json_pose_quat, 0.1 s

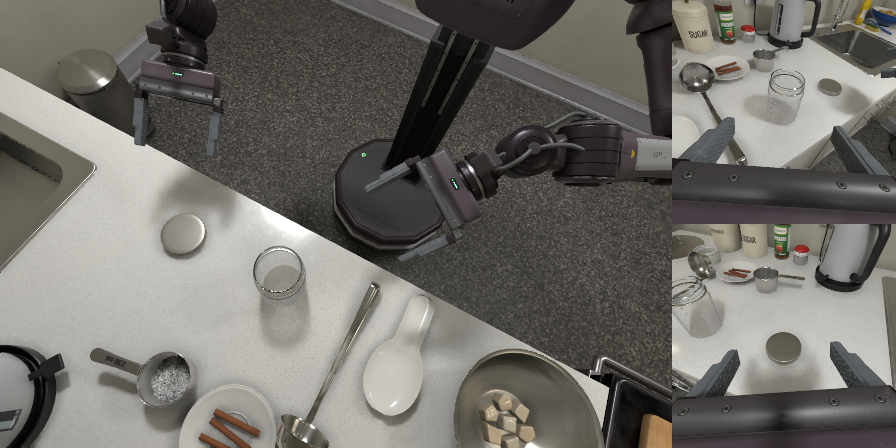R 607 -335 152, 81 29 -51, 39 -91 11, 103. L 565 38 172, 68 -58 -45, -62 -78 6, 110. Camera 799 29 652, -36 -12 -92, -47 88 7
{"right": {"position": [0.607, -0.335, 0.152], "rotation": [0.052, -0.847, -0.201, -0.490], "gripper": 0.103}, "left": {"position": [0.565, 0.038, 0.172], "rotation": [0.196, 0.809, -0.269, 0.484], "gripper": 0.110}}

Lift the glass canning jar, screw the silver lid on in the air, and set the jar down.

{"right": {"position": [0.638, -0.328, 0.126], "rotation": [0.073, -0.876, -0.193, -0.435]}, "left": {"position": [0.583, -0.007, 0.146], "rotation": [0.128, 0.848, -0.191, 0.477]}}
